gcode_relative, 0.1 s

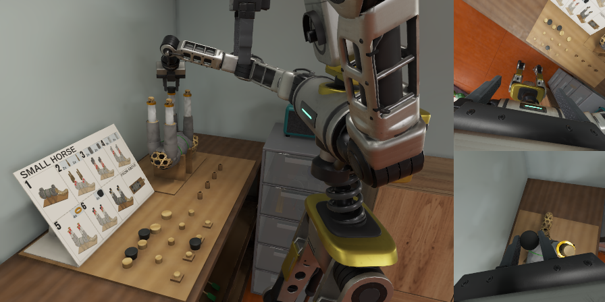R 492 -631 364, 7 -54 -84, -99 -13 0, 35. L 273 57 582, 0 0 -100, 0 -100 0, 110. Base. Camera 333 674 648, -6 -92 -40, -100 5 3

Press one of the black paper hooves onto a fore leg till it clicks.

T1 G91 G1 X0.0 Y0.0 Z0.0 A0.0 B0.0 C0.0 S32.3
